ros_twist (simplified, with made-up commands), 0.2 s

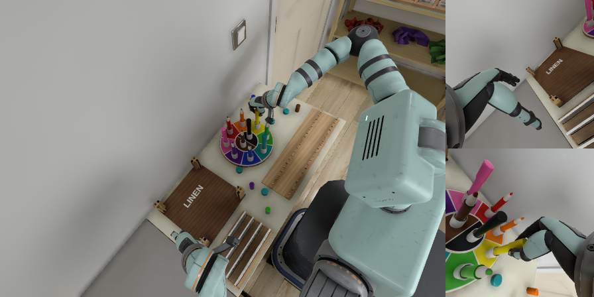R 544 -212 868, 2 -11 -99, 100 0 2, 7, tips 13 25 105, 13 51 105, 6 38 52. L 396 329 1005, 0 0 -100, -100 0 0, 81, tips 13 10 103, 18 -89 104, 3 -90 105. Base. Camera 223 294 1684, 37 -32 -87, -80 -59 -12

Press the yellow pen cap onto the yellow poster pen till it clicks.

right_twist: {linear: {x: 0.005, y: -0.004, z: 0.028}, angular: {x: 0.00, y: 0.00, z: 0.00}}
right_gripper: {position: 0.009}
right_thumb: {thumb_x: 0.000, thumb_y: -0.031, thumb_z: 0.005}
right_index: {index_x: -0.003, index_y: 0.018, index_z: 0.005}
right_middle: {middle_x: 0.000, middle_y: 0.000, middle_z: 0.000}
left_twist: {linear: {x: 0.003, y: -0.001, z: -0.001}, angular: {x: 0.00, y: 0.00, z: 0.00}}
left_gripper: {position: 0.081}
left_thumb: {thumb_x: 0.000, thumb_y: 0.000, thumb_z: 0.000}
left_index: {index_x: 0.000, index_y: 0.000, index_z: 0.000}
left_middle: {middle_x: 0.000, middle_y: 0.000, middle_z: 0.000}
cmd_vel: {linear: {x: 0.000, y: 0.000}, angular: {z: 0.00}}
